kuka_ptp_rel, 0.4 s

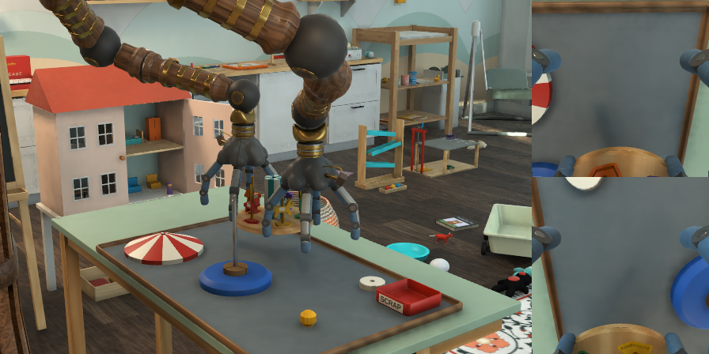R joints 21 65 -110 80 66 -70 -76, 645 -20 103, 0 -4 -100, -82 57 -3, 182, tips 0 -100 179, 99 0 179, 0 102 178, -103 0 178. L joints 59 56 -109 96 52 -80 -77, 595 268 102, -2 4 -100, 58 82 2, 183, tips 0 100 179, 100 0 179, 0 -102 178, -102 0 178. Torso joints 524. Camera -140 -1477 679, 40 88 -26, 91 -42 -1

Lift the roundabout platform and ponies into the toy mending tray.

R: PTP_REL {A1 -2.59, A2 -3.83, A3 -1.31, A4 -7.73, A5 -1.01, A6 4.59, A7 -2.73}
R: GRIP(180.5)
R: SET_middle({middle_x 0.8, middle_y -2.1, middle_z 0.3})
R: SET_ring({ring_x 3.0, ring_y 0.0, ring_z 0.1})
L: PTP_REL {A1 -1.31, A2 -3.28, A3 -1.77, A4 -7.05, A5 -2.30, A6 5.00, A7 -2.32}
L: GRIP(180.1)
L: SET_middle({middle_x 0.2, middle_y 1.6, middle_z 0.2})
L: SET_ring({ring_x 2.1, ring_y 0.0, ring_z 0.5})
